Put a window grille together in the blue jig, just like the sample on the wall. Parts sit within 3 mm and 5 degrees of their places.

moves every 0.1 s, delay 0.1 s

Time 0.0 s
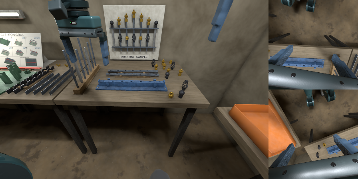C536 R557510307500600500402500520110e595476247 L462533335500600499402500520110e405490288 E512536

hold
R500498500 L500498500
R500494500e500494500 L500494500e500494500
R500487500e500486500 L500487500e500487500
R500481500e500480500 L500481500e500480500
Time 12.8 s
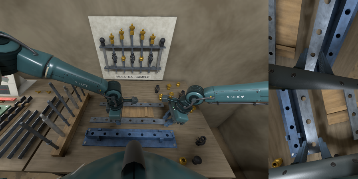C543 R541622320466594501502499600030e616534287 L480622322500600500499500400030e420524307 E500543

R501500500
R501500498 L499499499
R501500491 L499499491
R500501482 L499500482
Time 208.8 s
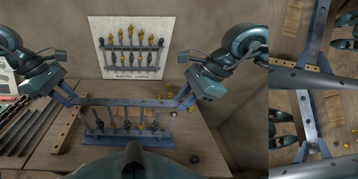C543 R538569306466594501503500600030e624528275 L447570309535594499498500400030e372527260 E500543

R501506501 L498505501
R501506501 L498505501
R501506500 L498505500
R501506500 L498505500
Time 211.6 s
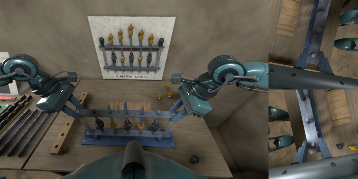C543 R539586306466594501503500600030e625533275 L447587309535594499498500400030e371531261 E500543

R501506500 L497505501
R501505500 L497504501
R501504500 L498504501
R502504500 L498503501
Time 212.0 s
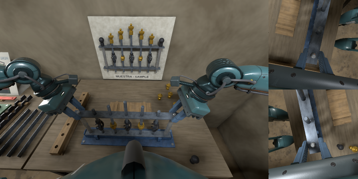C543 R538588306466594501503500600030e625534275 L447589309535594499498500400030e371532261 E500543

R501504500 L498503501
R501504500 L498503500
R501504500 L498503500
hold
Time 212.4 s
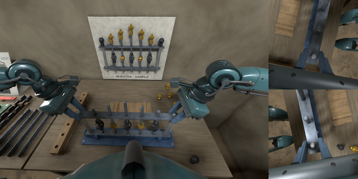C543 R538589307466594502503499600030e625535275 L447590309535594499498500400030e371532261 E500543

R500499500 L500499501500500500500
R501499500 L499499501
hold
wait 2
L498500500
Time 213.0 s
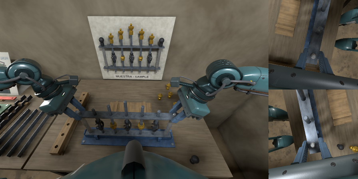C543 R539588306466594501503500600030e625535275 L447589309535594499498500400030e371532261 E500543

L500499500
hold
hold
R500500500
R500501500500500500514 L499500500500500500514
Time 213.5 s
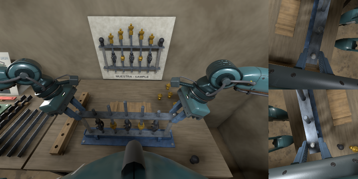C543 R539588306466594501503500600030e625535274 L447589309535594499498500400030e371532261 E500543

hold
hold
hold
hold
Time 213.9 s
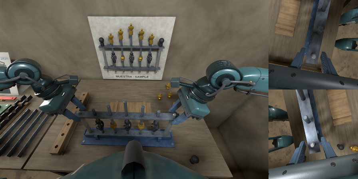C543 R539589306466594501503500600044e625535274 L447589309535594499498500400044e371532261 E500543

R500493500 L500493500
R500484500 L498484500
R501474504 L496473502500498501500
R502469509500502500500 L494465504500496500500
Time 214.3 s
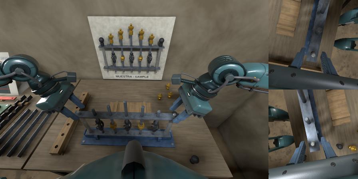C543 R539583307466594502503500600044e625533274 L446583309534594499499500400044e371531260 E500543

R505478525500505501500 L490465510501491500500
R508494540500508502500 L483471515501486499500
R510513547500509503500 L479475520500482499500
R510525545501510503500e495507508 L478477521500481498500
